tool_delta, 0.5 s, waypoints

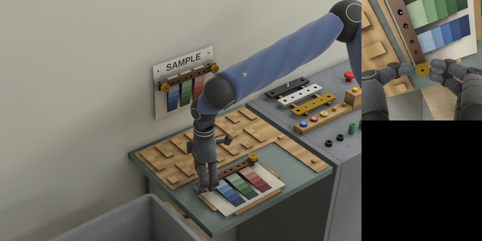R 63 1190 1375, 0 100 0, 21 0 -98, 31, tips 0 -28 158, 15 26 160, -15 26 160. Base. Camera 1225, 0 57 82, 100 0 0

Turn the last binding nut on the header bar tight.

R499501499500500388501t500500500i500500500m500500500
